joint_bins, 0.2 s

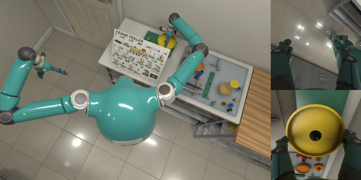R joints 90 71 -81 77 100 -83 46, 539 -369 99, -1 0 -100, 93 -37 -1, 126, tips 0 -82 141, 12 78 144, -12 79 143. L joints 106 127 -71 127 -60 104 -63, 232 430 277, 0 0 -100, 0 -100 0, 126, tips 0 75 145, 12 -74 147, -12 -74 147. Torso joints 476. Base. Camera -183 -46 1131, 30 -3 -95, -9 -100 0

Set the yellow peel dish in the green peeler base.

128 109 126 116 125 130 144 255 128 128 128 128 128 128 128 128 128 128 128 128 128 128 128 128 255 128 128 128 128 128 128 128 128 128 129 128 128 128
